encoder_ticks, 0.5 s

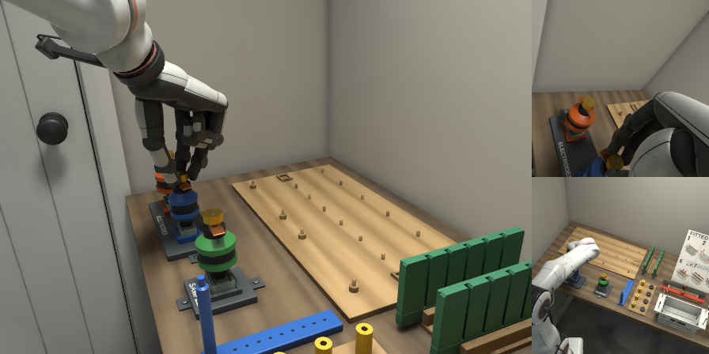R joints 22 -10 129 31 46 -78, 513 -55 984, 1 8 -100, 96 28 4, 14, tips 21 49 176, 35 85 178, 8 84 177, -14 60 80, -31 59 73. Torso joints 453. Camera 155 -610 1228, 65 66 -38, 69 -72 -5
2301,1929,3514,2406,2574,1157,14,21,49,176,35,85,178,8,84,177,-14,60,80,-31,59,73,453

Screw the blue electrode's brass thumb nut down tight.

2215,1854,3579,2215,2386,1669,1,25,70,169,31,73,174,8,73,173,-14,62,79,-30,59,72,453
